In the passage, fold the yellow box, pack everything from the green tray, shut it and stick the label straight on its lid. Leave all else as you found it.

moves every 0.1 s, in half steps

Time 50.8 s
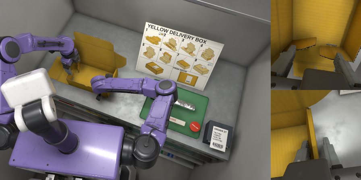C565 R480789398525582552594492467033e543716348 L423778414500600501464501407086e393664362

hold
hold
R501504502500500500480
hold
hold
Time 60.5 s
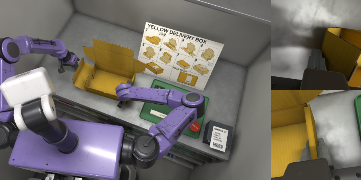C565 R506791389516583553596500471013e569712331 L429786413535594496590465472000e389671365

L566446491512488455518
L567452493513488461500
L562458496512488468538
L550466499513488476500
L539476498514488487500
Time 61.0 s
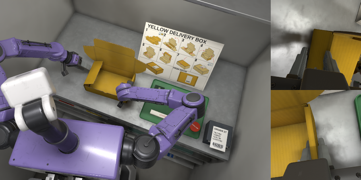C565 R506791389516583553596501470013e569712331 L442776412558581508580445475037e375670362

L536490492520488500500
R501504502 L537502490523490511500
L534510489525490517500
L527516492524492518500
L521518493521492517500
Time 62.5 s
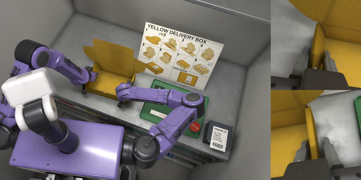C565 R506791389517583554596500471034e568713332 L450788409515582555595503470032e419664358

L479512507506498517500e532510492
Le514506498
hold
L493506503500500504500
hold
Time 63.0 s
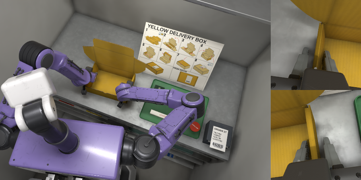C565 R506791389517582554596500471034e568713332 L449788410511581557595508470032e422665357

L495506503
hold
hold
hold
hold
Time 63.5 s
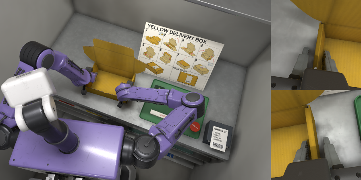C565 R506791389517583554596500471034e568713332 L449789410511581557595509470032e423665357

hold
hold
hold
L496502502500500500479
hold
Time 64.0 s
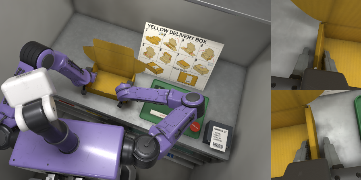C565 R506791389517582554596500471034e568713332 L449789409511582557595508470020e423665357

hold
L497502503
hold
L499504503
L501506502e506506499
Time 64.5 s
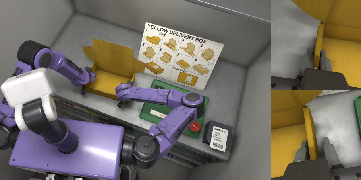C565 R506791389517582554596500471034e568713332 L448789410512582556595507470015e421665358

L501512502e502510504
L503518501e498516510
L502524499e497524512
L502532499e497532517
L502540499e497534517
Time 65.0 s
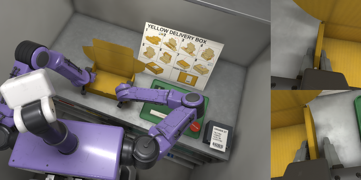C565 R505791389517582554596500471034e568713332 L448790410511581557595507471015e418667359

L502546499e498540519
L503548501e499540518
R501504506500500500500 L501504506500500500510
hold
hold
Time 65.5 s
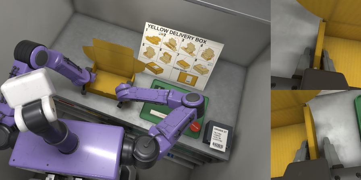C565 R505791389517583554596500471034e568713331 L448791410511583554595506471026e416668360

hold
hold
L501502502502500499490
hold
R499504503500500500500
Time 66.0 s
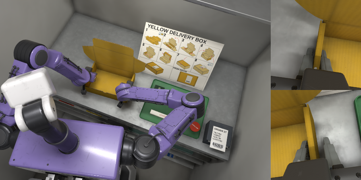C565 R506791389517582554596500471034e568713332 L448790410511582555595507471016e416667360

hold
L501504502503500501505
L501500502
R502502504 L500496504506500504500
L500494504
hold
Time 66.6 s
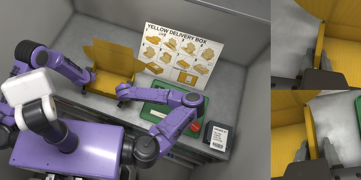C565 R505791389517583554596500471034e568712332 L448790410510582557595508471021e417667360

hold
L501500502502500499490
hold
hold
hold
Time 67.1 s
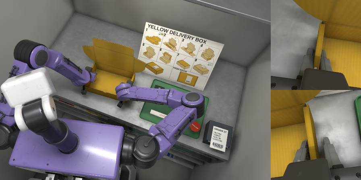C565 R506791390517583554596500471034e568712332 L448789410511581557595508471015e416667360

L499500503502500504500
L499506503
L499514503
L499522503
L498528501
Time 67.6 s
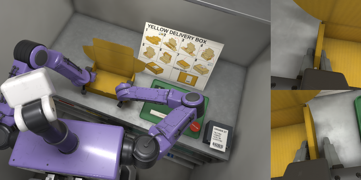C565 R506791390517583554596500470034e568712332 L448789411511581557595508470015e416667360

L498536501
L498544501502500504510
R500504504 L498546501502500504505
L499540503
L500540504
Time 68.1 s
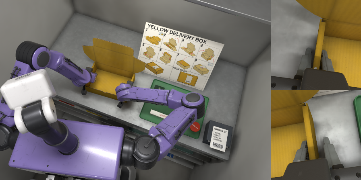C565 R506791389517582554596500471034e568713332 L448791410510583556595508471020e418669360

L501504506500500500500
L499506507500500500500
L500504509502500499500
hold
hold
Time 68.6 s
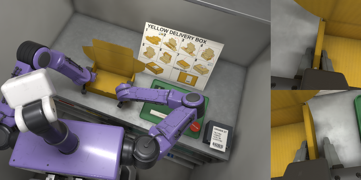C565 R506791389516583554596500471034e568713332 L448791410510584553595508470020e419668359

R501500506500500500516 L501504506504500498529
R501498506 L503502505
R499488512502502499500 L504498505501500488500
R497472517504502498500 L509492505502502479500
R499438516 L511488504500502471500
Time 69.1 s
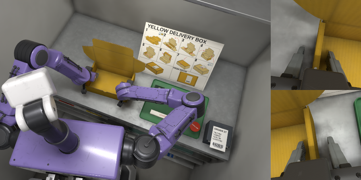C565 R506789391517582554595500470050e568712332 L448791411513583554595504470049e415668361

R502404510502498499500 L510482502498502468500
R520388495495488498500e536446468 L507482501496500467500
R538392478489476494500e556448441 L505484497493500470500
R562418458483466492500e571458410 L504488498492502473500
R581446441481460493500 L502488499489502476500
